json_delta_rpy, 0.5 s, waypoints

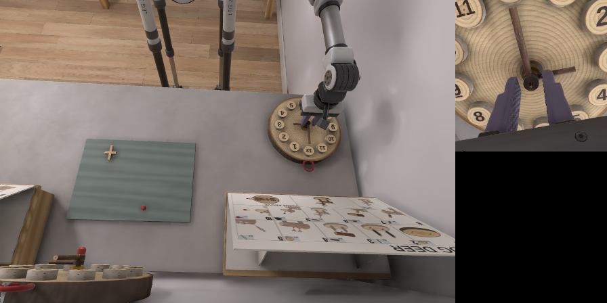R 579 396 847, 0 -1 -100, -6 -100 1, 25. Base. Camera 970 70 1558, -38 7 -92, 5 100 5

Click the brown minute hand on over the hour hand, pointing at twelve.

{"arm": {"position": {"x": 0.1, "y": -0.1, "z": 9.1}, "grip": 0.21}, "base": {"forward": -0.1, "left": 0.0, "turn_left": 0.0}}
